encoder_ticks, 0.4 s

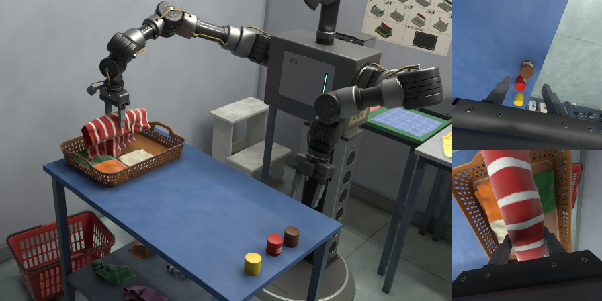R joints 114 38 -136 67 -69 29 -65, 603 -475 160, 0 0 -100, 3 -100 0, 60. L joints 119 39 -126 129 -62 -7 -5, 478 270 147, 26 0 -97, 1 100 0, 64. Torso joints 703. Base. Camera 1591 918 947, -67 -58 -47, -68 73 7
3349,2482,497,2812,1267,2379,1307,60,3403,2486,620,3514,1344,1963,1988,64,703,0,0,2048

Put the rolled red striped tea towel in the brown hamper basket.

3327,2492,499,2786,1273,2374,1280,50,3403,2487,619,3516,1344,1962,1988,64,703,0,0,2048
